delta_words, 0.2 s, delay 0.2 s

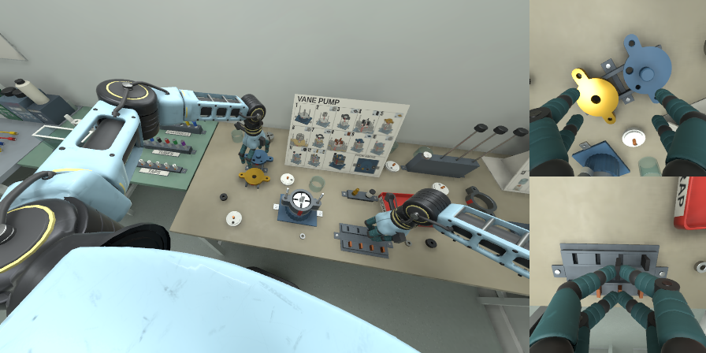R 369 600 164, 0 100 0, 99 0 -14, 0, tips 19 -8 130, 19 8 131, -19 5 130, -19 -5 130. L -40 562 469, 0 100 0, 63 0 77, 88, tips 19 52 131, 19 -52 131, -19 -53 131, -19 53 131. Base. Head 21 57. Camera 1443, 0 84 55, 100 0 0

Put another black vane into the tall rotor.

R left 40 up 95 away 16 ccw 22t500514493i500477487m500479488r500521488 L right 0 close 1t500500500i500501500m500500500r500500500 B500500500
